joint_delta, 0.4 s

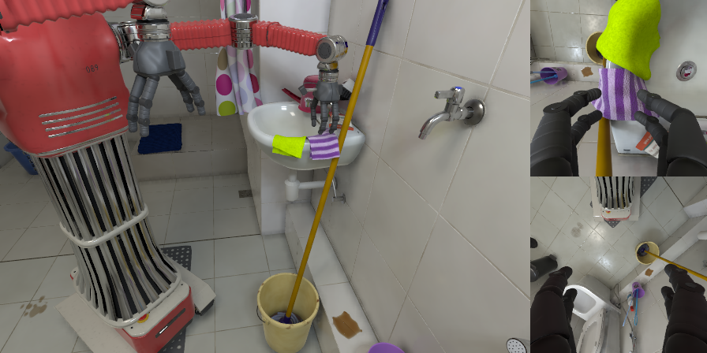R joints 109 13 -85 91 104 -98 -11, 471 19 1070, 0 0 -100, 0 100 0, 126, tips 18 -74 147, 18 74 147, -18 74 147, -18 -74 147. L joints 102 54 -105 61 98 -84 -38, 598 510 923, -1 0 -100, -73 69 0, 49, tips 18 33 147, 18 -32 147, -18 -32 147, -18 32 147. Torso joints 400. Camera 980 -339 1284, -50 69 -52, 81 59 0

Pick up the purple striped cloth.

R497500498500498502500500 L467492495485502536492501t500500500i500499500m500499500r500501500 T502
